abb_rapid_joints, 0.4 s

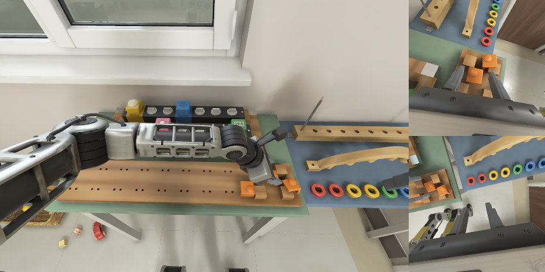R joints 88 109 -92 138 -98 78 -151, 268 -391 206, 17 0 -99, 1 -100 1, 40. L joints 59 5 -93 89 58 -42 2, 359 -191 77, 7 -67 -74, -100 -9 -1, 56. Torso joints 454. Base. Head 2 52. Camera 116 2 540, 62 2 -78, 3 -100 0
T_ROB_R: MoveAbsJ [87.9,109.3,-92.3,137.8,-97.8,78.1,-151.1], vmax, fine, tool0;
T_ROB_R: g_MoveTo 39.6;
T_ROB_L: MoveAbsJ [59.3,5.5,-93.2,88.6,57.7,-41.8,1.6], vmax, fine, tool0;
T_ROB_L: g_MoveTo 56.3;
Set_torso [453.7];
Set_base [0.0,0.0,0.0];
Set_head [1.6,51.6];

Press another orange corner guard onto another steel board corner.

T_ROB_L: MoveAbsJ [57.6,5.0,-94.2,85.4,59.0,-39.4,-1.7], vmax, fine, tool0;
